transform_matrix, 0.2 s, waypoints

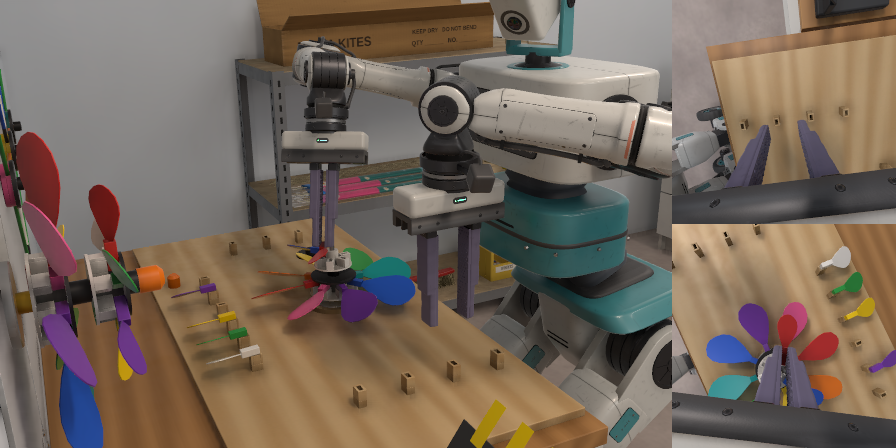R 480 16 133, 18 25 -95, 83 -56 1, 8. L 430 300 120, 0 0 -100, 100 0 0, 41. Base. Camera 884 1029 533, -37 -87 -33, -91 40 -4
right matrix: 0.526 0.832 0.178 0.480 0.794 -0.555 0.247 0.016 0.304 0.012 -0.953 0.133; gripper: 0.008
left matrix: -0.001 1.000 0.003 0.430 1.000 0.001 -0.003 0.300 -0.003 0.003 -1.000 0.120; gripper: 0.041
base: 0.000 0.000 0.000

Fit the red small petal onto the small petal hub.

right matrix: 0.493 0.856 0.157 0.472 0.818 -0.517 0.253 0.019 0.298 0.003 -0.955 0.133
left matrix: -0.001 1.000 0.003 0.430 1.000 0.001 -0.002 0.300 -0.002 0.003 -1.000 0.120
